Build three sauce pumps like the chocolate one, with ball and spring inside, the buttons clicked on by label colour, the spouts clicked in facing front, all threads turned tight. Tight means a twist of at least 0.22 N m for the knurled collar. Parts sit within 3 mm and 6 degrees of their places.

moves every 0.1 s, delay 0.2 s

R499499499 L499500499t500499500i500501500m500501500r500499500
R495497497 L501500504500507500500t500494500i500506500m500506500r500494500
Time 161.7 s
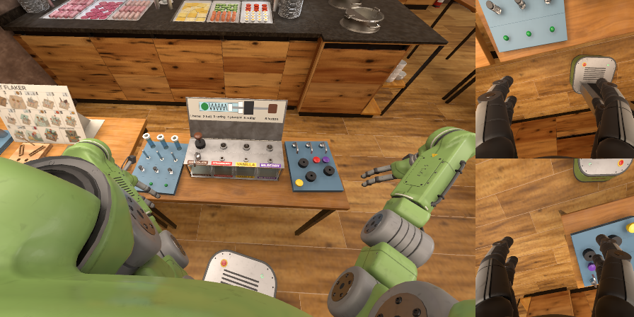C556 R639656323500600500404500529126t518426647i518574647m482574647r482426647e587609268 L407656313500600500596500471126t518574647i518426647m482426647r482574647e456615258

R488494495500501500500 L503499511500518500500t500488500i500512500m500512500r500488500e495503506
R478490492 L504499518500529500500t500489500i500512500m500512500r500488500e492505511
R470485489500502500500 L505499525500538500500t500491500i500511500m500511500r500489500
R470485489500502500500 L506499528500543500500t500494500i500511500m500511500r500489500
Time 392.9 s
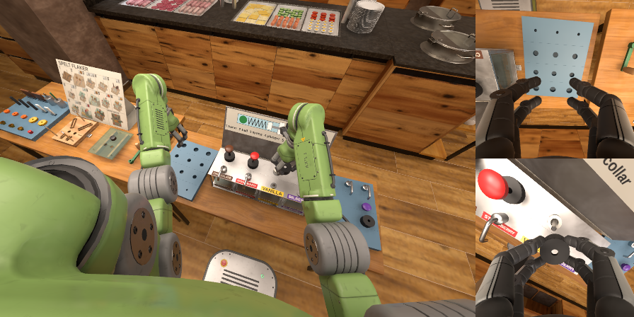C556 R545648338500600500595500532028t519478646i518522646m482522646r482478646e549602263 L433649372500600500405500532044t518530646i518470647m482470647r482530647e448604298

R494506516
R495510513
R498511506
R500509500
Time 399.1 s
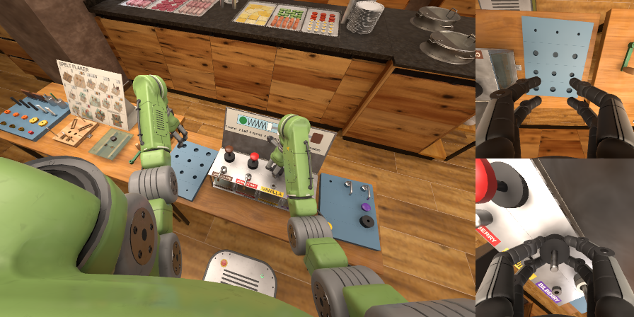C556 R543666346500600500580500561028t518478645i518522646m482522646r482478646e548630274 L433650372500600500405500532044t518530646i518470647m482470647r482530647e448604298

Rt500511496i501484494m501483494r501516494
Rt500504499i500494499m500494499r500506499
Rt500499500i500501500m500501500r500499500
R500500499t500499500i500501500r500499500
R500500499t500499500i500502500m500502500r500499500
Rt500498500i500502500m500502500r500499500
R501500499500497500500r500499500
R501500499500482500500r500499500
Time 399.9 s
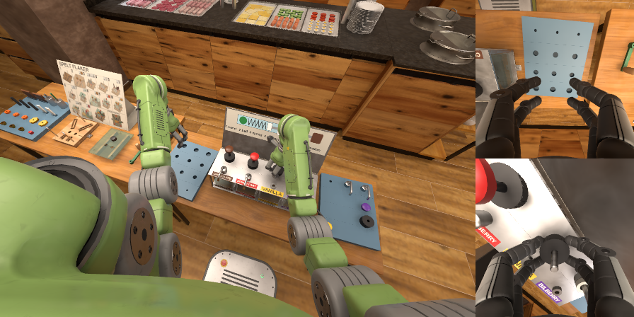C556 R543666346500600500579500561033t519476646i518524646m482524646r482475646e548630274 L433650372500600500405500532044t518530646i518470647m482470647r482530647e448605298

R501499499500466500500
R500499498501454500500t500501500
R500499498501448500500
R501499499500446500500m500501500
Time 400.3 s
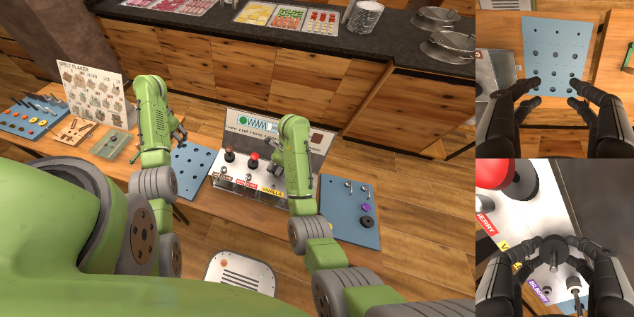C556 R543666346500600500553500585035t519474646i518525646m482525646r482474646e548629273 L433650371500600500405500532044t518530646i518470647m482470647r482530647e448604297

R501499499500445500500t500499500i500501500r500499500
R501499499500444500500
R501500498500445500500
R501499499500445500500
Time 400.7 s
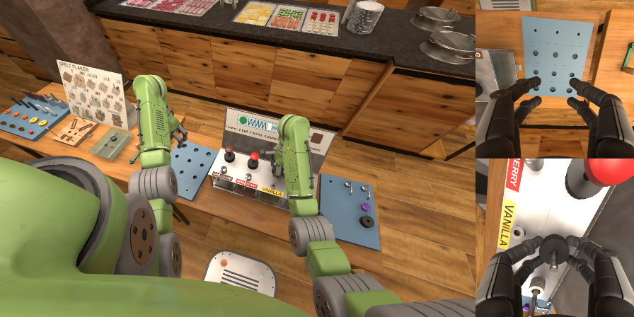C556 R543666346500600500473500596035t519474646i518526646m482526646r482473646e548627273 L433650372500600500405500532044t518530646i518470647m482470647r482530647e448604298

R501499499500445500500i500501500m500501500
R500499498500445500500t500499500
R500500498500445500500
R501499499500445500500
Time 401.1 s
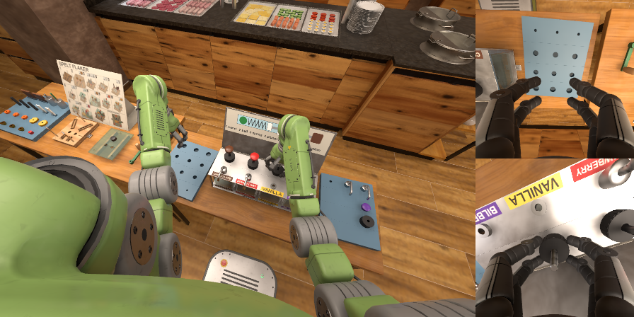C556 R543666346500600500410500544037t519474646i518527646m482527646r482473646e548624272 L433650372500600500405500532044t518530646i518470647m482470647r482530647e448604297

R501499499500445500500i500501500m500501500r500499500
R501499499501445500500
R500500498500445500500
R500499499500446500500
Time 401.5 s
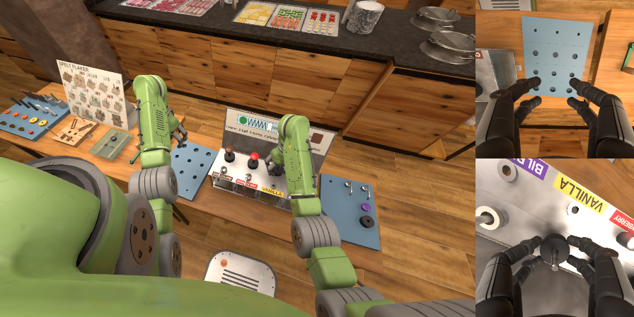C556 R543666346500600500407500463038t519473646i518527646m482527646r482473646e548621271 L433650372500600500405500532044t518530646i518470647m482470647r482530647e448604298

R501499499500445500500
R501499499501445500500
R501500498500445500500
R501500498500445500500
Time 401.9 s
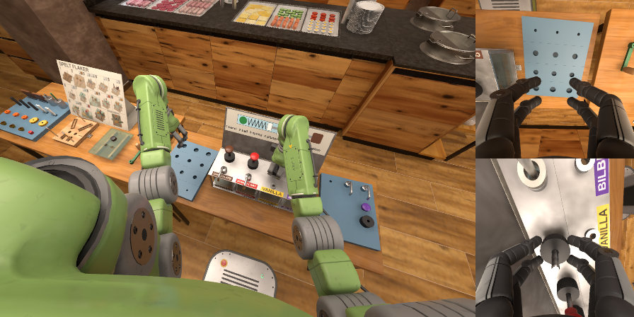C556 R543666346500600500465500406039t519473646i518528646m482528646r482472646e548618270 L433650372500600500405500532044t518530646i518470647m482470647r482530647e448604298

R500499499500445500500
R500499499500445500500
R500499498500445500500
R501499498501445500500
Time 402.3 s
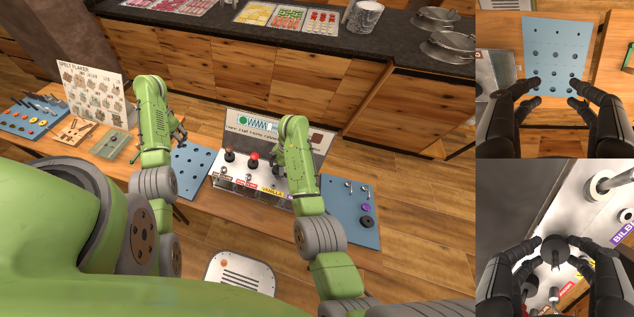C556 R543666346500600500546499411039t519473646i518528646m482528646r482472646e548615270 L433650372500600500405500532044t518530646i518470647m482470647r482530647e448604298

R501499499500445501500
R501500499500444500500
R501499499501445500500
R501499498500449500500
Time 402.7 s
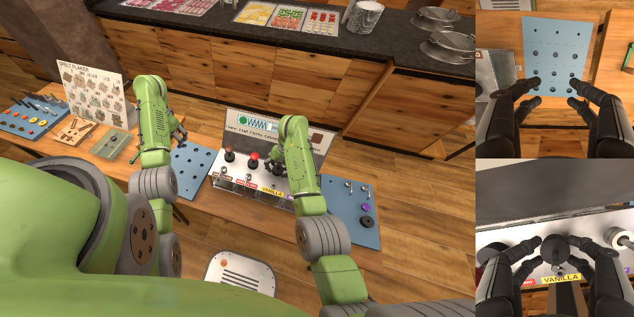C556 R543666346500600500597500475039t519473646i518528646m482528646r482472646e548611269 L433650372500600500405500532044t518530646i518470647m482470647r482530647e448604298

R501499499500454500500
R500500499500467500500
R500500498500482500500
R501499499500493500500
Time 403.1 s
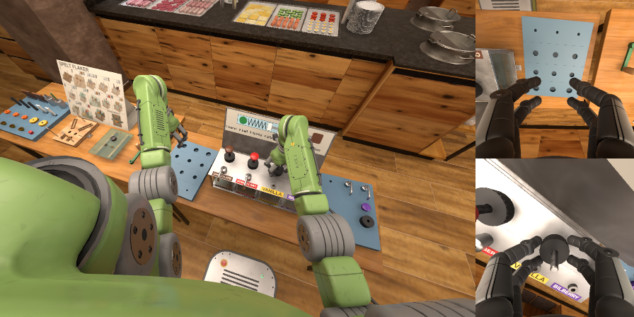C556 R543666346500600500589500546039t519473646i518528646m482528646r482472646e548608269 L433650372500600500405500532044t518530646i518470647m482470647r482530647e448604298

R501499499
hold
hold
Rt500501500i500498500m500498500r500502500
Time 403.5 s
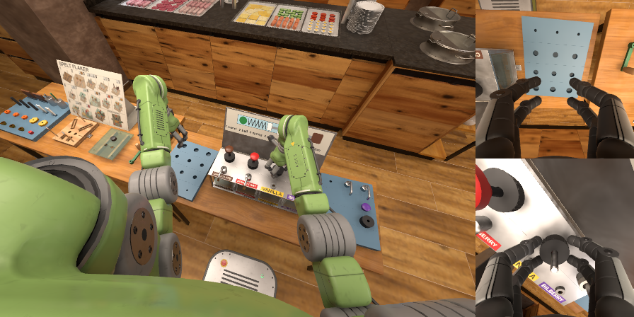C556 R543666346500600500583500555039t519473646i518528646m482528646r482472646e548608269 L433650372500600500405500532044t518530646i518470647m482470647r482530647e448604298

Rt500507500i500493500m500492500r500508500
Rt500501500i500498500m500498500r500502500
Rt500506499i500490498m500490498r500510498
Rt500510497i500484495m500483494r500517494
Rt500513496i500481493m500480493r500520493
R501499499500502500500t500512496m500481493r500519493
R501499499500517500500i500483494m500481493
